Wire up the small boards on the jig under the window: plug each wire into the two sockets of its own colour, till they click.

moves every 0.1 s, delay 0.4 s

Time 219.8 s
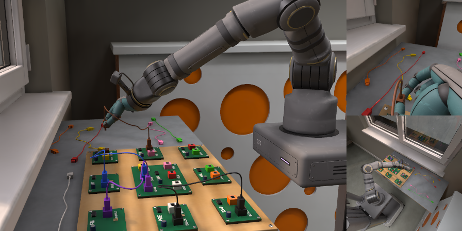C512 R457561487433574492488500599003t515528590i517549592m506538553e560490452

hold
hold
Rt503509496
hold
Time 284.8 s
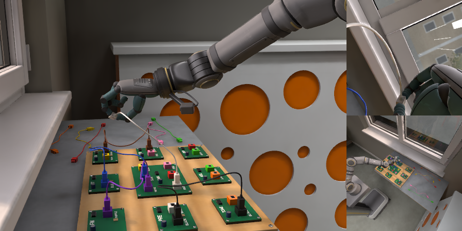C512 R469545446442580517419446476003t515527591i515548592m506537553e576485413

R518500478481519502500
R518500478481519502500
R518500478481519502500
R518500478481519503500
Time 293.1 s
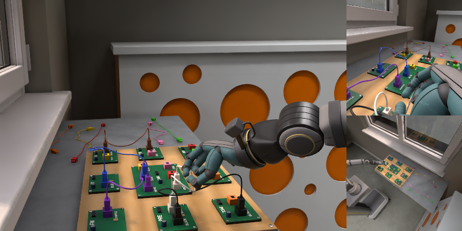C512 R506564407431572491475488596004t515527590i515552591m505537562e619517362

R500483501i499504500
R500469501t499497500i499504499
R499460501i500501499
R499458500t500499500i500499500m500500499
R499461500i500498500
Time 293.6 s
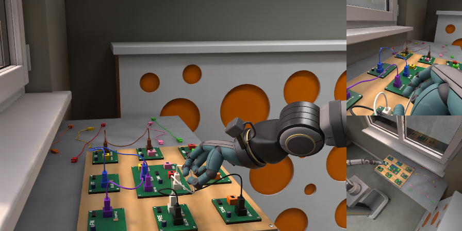C512 R506564407431572491475488596009t515525591i514555592m505537563e619517362

R500469500
R500477501
R500486501
hold
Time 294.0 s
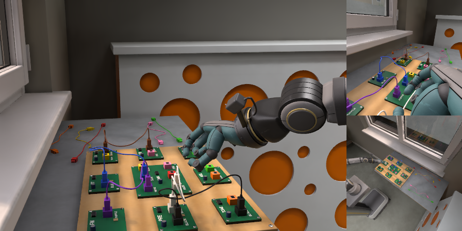C512 R506554407431572491475488596013t514522591i514558592m505537563e620512363

R499497501
hold
hold
hold
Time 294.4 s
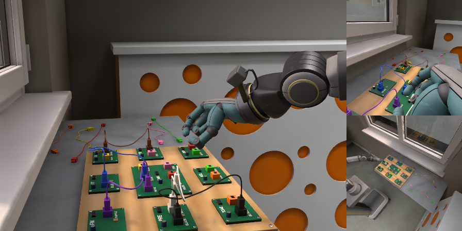C512 R507546407431572491475488596012t514522591i514557592m505537562e622509364

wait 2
B500498500
B500493500
B500485500
B500475500
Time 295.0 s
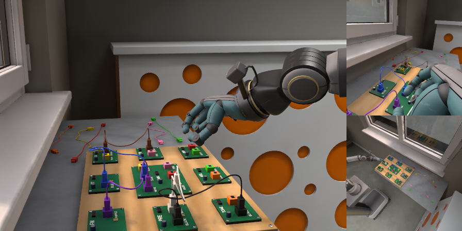C512 R506545407431572491475488596012t514522591i514557592m505537562e622509364

B500466499
B500459499
B500452499
B500445500
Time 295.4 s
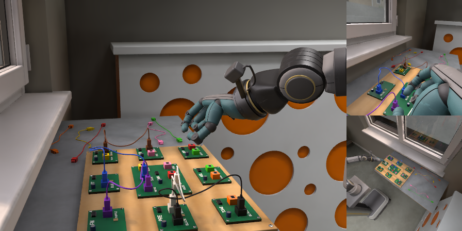C512 R506545411431572491475488596012t514522591i514557592m505537562e621509366

B500438499
B500433499
B500429499
B500426499
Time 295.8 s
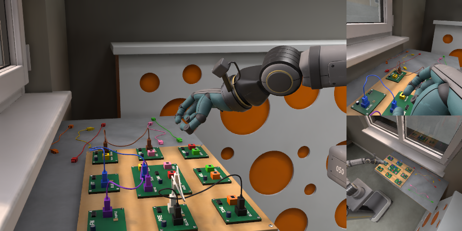C512 R503545428431572491475488596012t514522591i514557592m505537562e618509381

B499424499
B499422499
B500421499
B500422499
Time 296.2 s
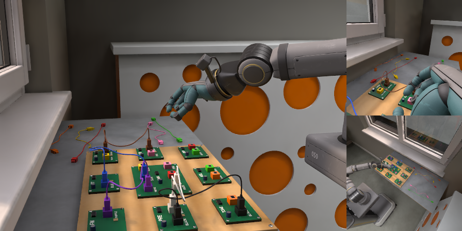C512 R498545454431572491475488596012t514522591i514557592m505537562e613509407

B500424499
B500427499
B500431499
B500436499
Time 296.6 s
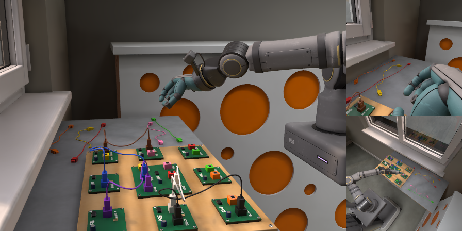C512 R492545485431572492475488596012t514522591i514557592m505537562e608509437

B500441499
B500447499
B500454499
B499462499
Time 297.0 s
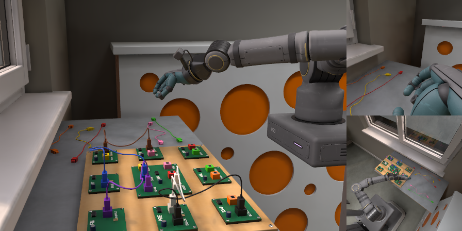C512 R487545514431572492476488596012t514522591i514557592m505537562e602509466

B500470500
B500478500
B500487500
hold
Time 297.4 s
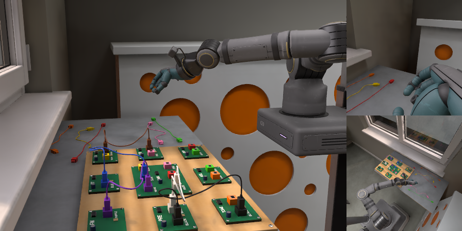C512 R483545534431572492476488596012t514522591i514557592m505537562e598509487

hold
hold
hold
hold
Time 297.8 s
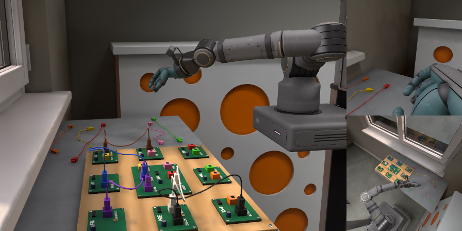C512 R482545542431572492476488596012t514522591i514557592m505537562e597509497

R499500509
R498500517501499499500
R496499526504497494500
R495499530508495489500
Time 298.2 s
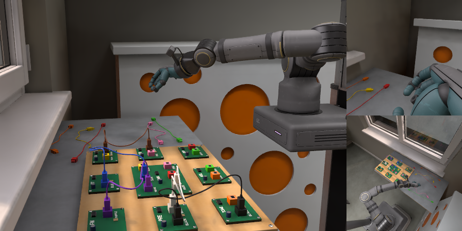C512 R482545542431572492476488596012t514522591i514557592m505537562e597509497

R494498530512493485500
R494498528515492483500
R494498526516492482500
R495498525516492481500
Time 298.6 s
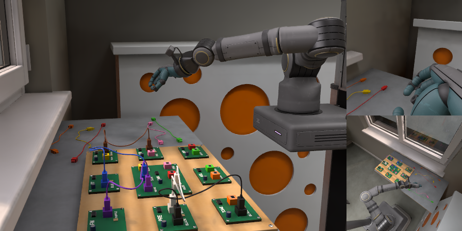C512 R482545546433574492474486596012t514522591i514557592m505537562e595506498

R494498524515491481500
R495499524515491481500
R494499523515491481500
R495499523516491481500
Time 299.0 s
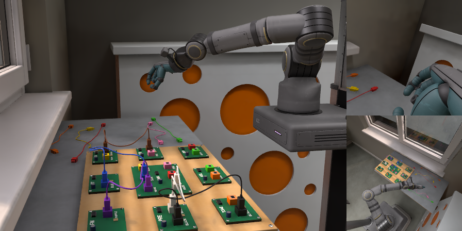C512 R481545555447585499464478591012t514522591i514557592m505537562e589499501

R495499523516491481500
R495499523516491482500
R495500523515491482500
R494501523515491482500
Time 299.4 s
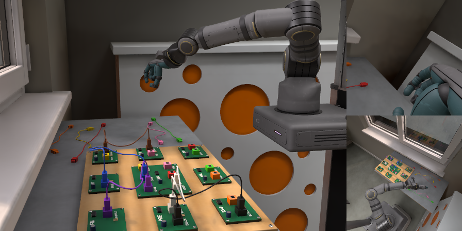C512 R480545562464593510451473583012t514522591i514557592m505537562e582496505

R494503522515491481500
R495506522516492481500
R496511519516492481500
R496515516516491481500
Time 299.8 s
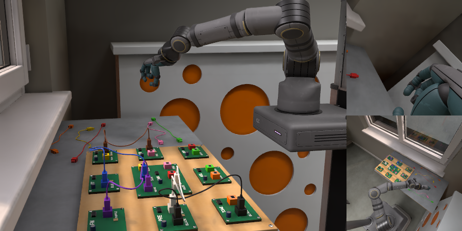C512 R479545569481596523438470573012t514522591i514557592m505537562e577494508

R496519511515491481500
R497522507515491481500
R498524504515491481500
R498525501516491482500
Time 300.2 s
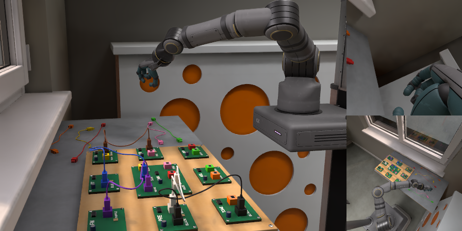C512 R478547576497593537426473562012t514522591i514557592m505537562e571495510

R499526500516491482500
R498526499516491482500
R499526499515491481500
R499527499515492481500
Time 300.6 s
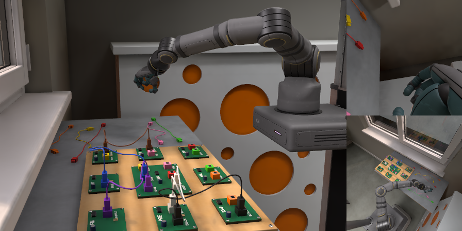C512 R477553578511585552416479551012t514522591i514557592m505537562e566500511

R499532499514492483500
R499537499512493486500
R499538500508495490500
R500536501
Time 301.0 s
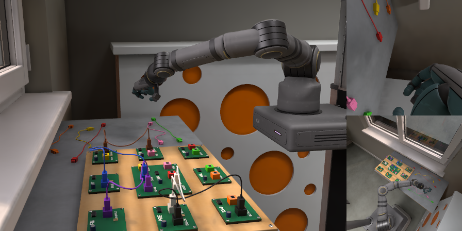C512 R477561578520572567409489540012t514522591i514557592m505537562e563507510

R500529501
R500522500
R500514500
hold
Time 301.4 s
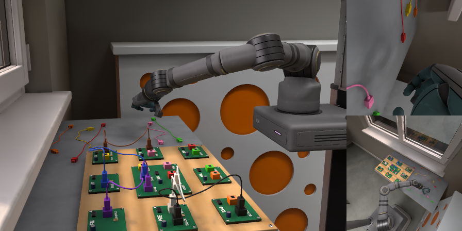C512 R477571578525560576405498533012t514522591i514557592m505537562e561516509

hold
hold
hold
R501502506500504500500
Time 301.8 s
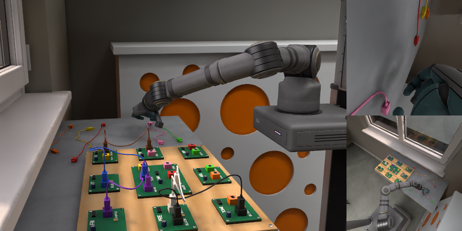C512 R477577578525559577405499532012t514522591i514557592m505537562e560521509

R501505511500507499500
R502509517500510499500
R503511519500511499500e485514512
R503511518500509499500
R503510514500507500500
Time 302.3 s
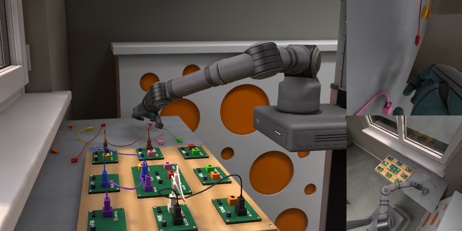C512 R477578579526559576406499533012t514522591i514557592m505537562e560521509

R503509511
R503508508
hold
hold
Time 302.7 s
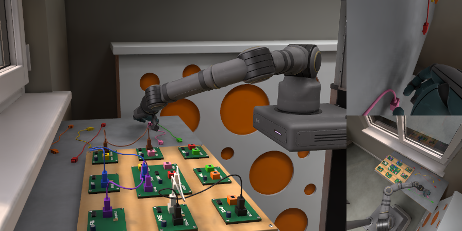C512 R478581584535558573410500543012t514522591i514557592m505537562e556524513

hold
hold
Rt501504500i500495500
Ri501495500
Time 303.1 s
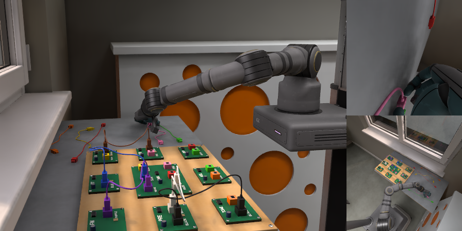C512 R479583586536558573411499545012t514522590i514557592m505537562e554526514

Ri501495500
Rt501503500i501495500
Ri501495500
Ri501495500
Rt500502500i500494500
Rt500498500i500499499
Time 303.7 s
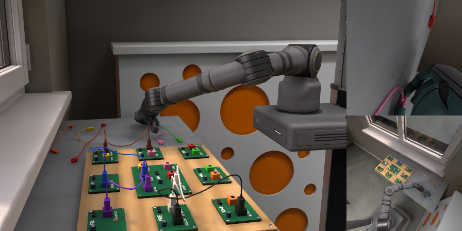C512 R479583586536559573411499545008t514525590i515554592m505537562e554526514

Rt501502499i501496498m500500499
Rt501506497i501493496m500500497
Rt501508496i502491495
Rt501507497m500500497
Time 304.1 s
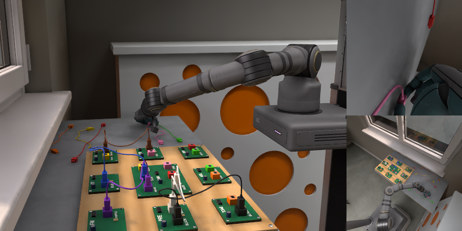C512 R479583586536559573411499545004t514527590i515551592m505537562e554526514

Rt501507497i502490495m500500497
hold
Rm500500497
hold
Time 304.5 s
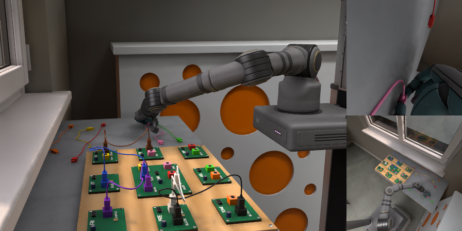C512 R479583586536559573411499545003t515528589i515550592m505537560e554526514

hold
Rm500500498
R500500500
R500496500
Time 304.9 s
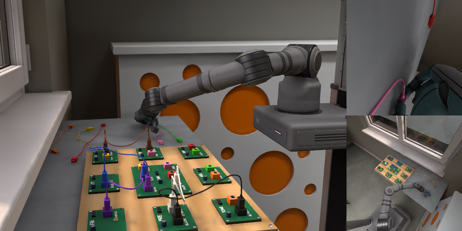C512 R479583586536559573411499545002t515528589i515550592m505537556e554526514

R501490500m500501499
R500482500
R500478501t500505498i501493496m500501499
R500479501t500502500i501495498
R500484501
R500490500
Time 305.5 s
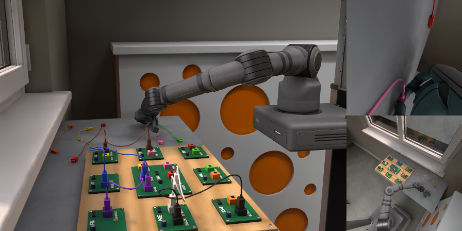C512 R479582586536559572411499545003t515528589i515549592m505537554e555526514

Rt500503499m500500501
hold
hold
hold
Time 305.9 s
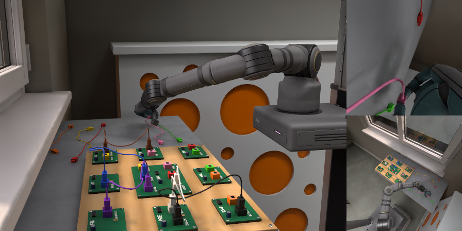C512 R479576586536559572411499545003t515527590i516549592m505538553e555522513

hold
hold
R500491501
R500481501499500500500
R500464501498501502500
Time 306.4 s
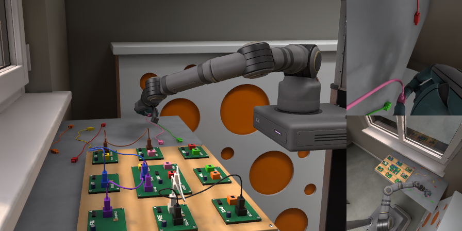C512 R479575586536559572411499545004t515527590i516549592m505538554e555521513

R501449501495503505500
R501439499492506510500
R501435496489509514500
R501445481487511517500t500504499e515468499
R500459465486511519500t500505498i501495496
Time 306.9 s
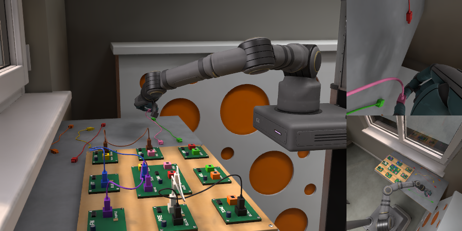C512 R479569586536559572411499546004t515527590i516549592m505538554e556518513

R501475450486511519500t500503499i500496497
R500486441486511519500
R500494437486512519500
R500497436485512520500
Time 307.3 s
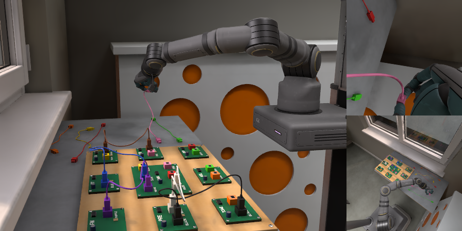C512 R480552583533572562416492553003t515527590i516549592m505538554e559506514

R501499436485512520500
R501499435485512520500
R501499435485512519500
R501499435485512519500e517509487
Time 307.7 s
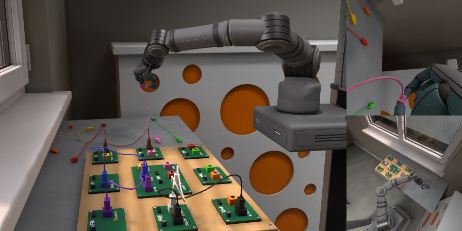C512 R479547565523585547425485564004t515527590i515549592m505538554e565503510

R501499436485511519500
R501499436485511519500
R502500436485511519500
R502500435485512519500
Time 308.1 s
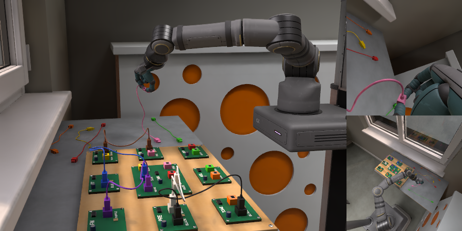C512 R479547545509595531437481576004t515527590i515549592m505538554e571504506

R502500435485512519500
R501500435485512519500
R501500435485511519500
R501501436485511520500
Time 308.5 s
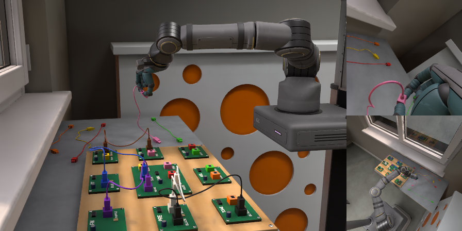C512 R479547525492598516450482585004t515527590i515549592m505538554e576507502

R501501436485511520500
R504503438485512520500e499519496
R515512449485511519500
R526524465486511518500
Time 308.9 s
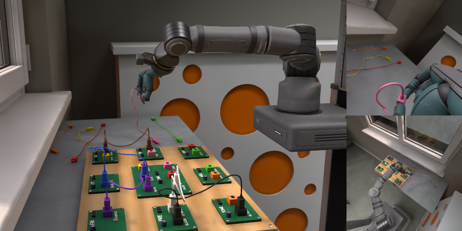C512 R479547505474596503464487593004t515527590i515549592m505538554e579510500

R528539481489509515500
R522549493492506511500
R512551499495504506500
R505545502
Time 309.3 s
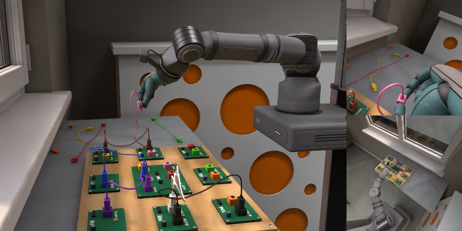C512 R480549487454589493478496597004t515527590i515549592m505538554e580515499

R501535501
R500525501
R500515501500500500500
hold
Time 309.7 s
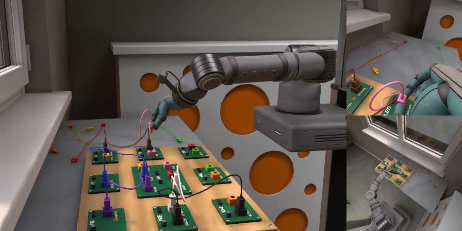C512 R487562483444582489484502599004t515527590i515549592m505538554e590522495

hold
hold
hold
hold
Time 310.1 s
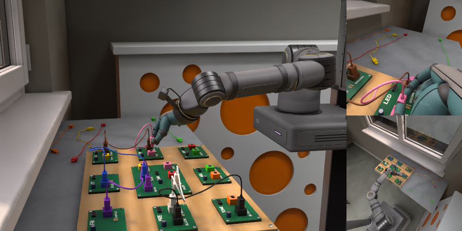C512 R487570483443582489485503599004t515527590i515549592m505538554e591527495

hold
hold
hold
hold
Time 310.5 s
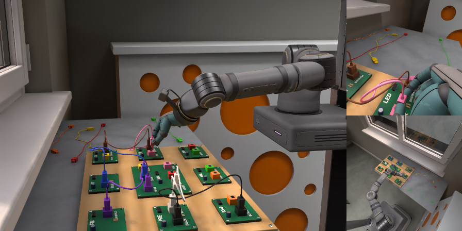C512 R487571483443582489485502599004t515527590i515549592m505538554e591527495

hold
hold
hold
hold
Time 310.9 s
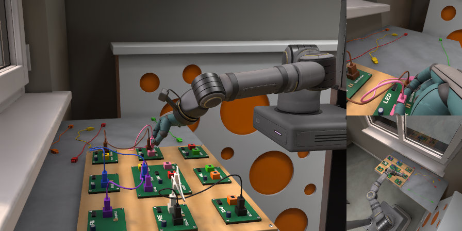C512 R487571483443582489485502599004t515527590i515549592m505538554e591527495

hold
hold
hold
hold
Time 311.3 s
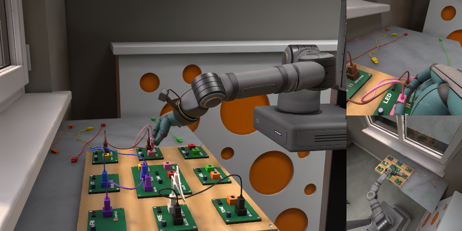C512 R487571483443582489485502599004t515527590i515549592m505538554e591527495

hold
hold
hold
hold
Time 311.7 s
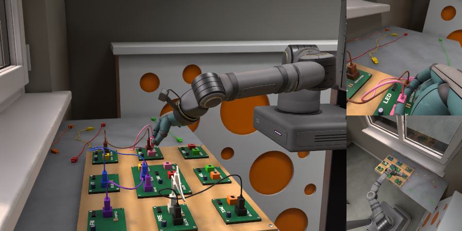C512 R487571483443582489485502599004t515527590i515549592m505538554e591527495

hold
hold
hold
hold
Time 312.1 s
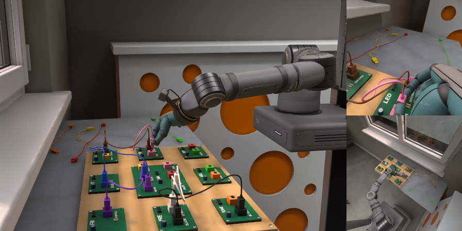C512 R487571483443582489485502599004t515527590i515549592m505538554e591527495

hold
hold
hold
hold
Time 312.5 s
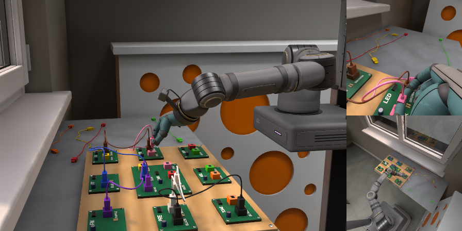C512 R487571483443582489485502599004t515527590i515549592m505538554e591527495

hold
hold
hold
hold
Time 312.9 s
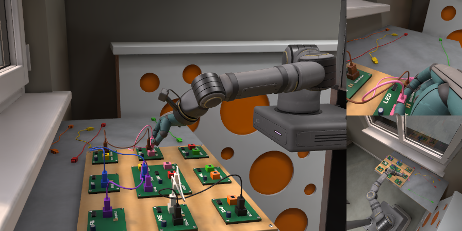C512 R487571483443582489485502599004t515527590i515549592m505538554e591527495

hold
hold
R498501501500499501500
R498502501501498501500
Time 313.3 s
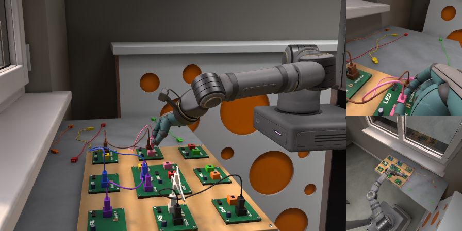C512 R487571483443582489485502599004t515527590i515549592m505538554e591527495

R497503500502497502500
R497503500502496502500
R498503500
R498503501
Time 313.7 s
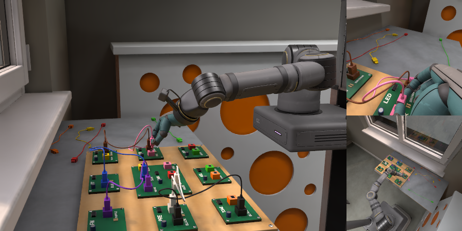C512 R487571483443581489485502599004t515527590i515549592m505538554e591527495

R499503501
R500504501
hold
hold
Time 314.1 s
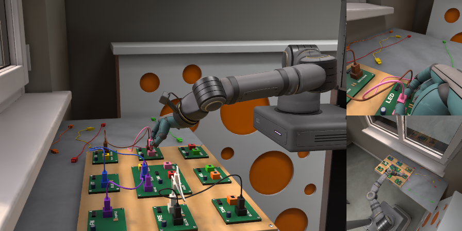C512 R486572483442581489481500598004t515527590i515549592m505538554e591528495

hold
hold
Rt499503499
Rt499504498i501495497
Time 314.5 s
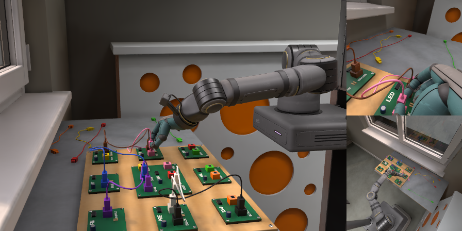C512 R486573483442580489481500598004t515527590i515549592m505538554e592529495

Rt499505498i501494497m500500499
Rt500509497i502491495
Rt500508497
R499501501501499500500t500510496i502489494
